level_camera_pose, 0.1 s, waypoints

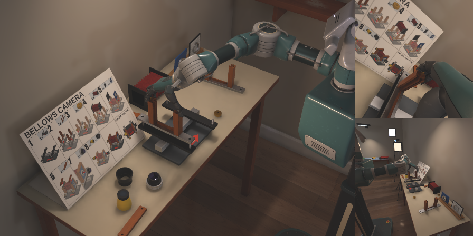R -46 1077 1251, 0 100 0, -82 0 58, 96, tips 16 -24 117, 21 115 119, 5 114 121, -12 109 120, -28 107 101. Base. Camera 1293, 0 67 74, 100 0 0
R489769563500600500418500558096t500500500i500500500m500500500r500500500l500500500 B500500500

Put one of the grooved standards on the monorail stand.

R488769563500600500418500558096t497511503i499481505m500485503
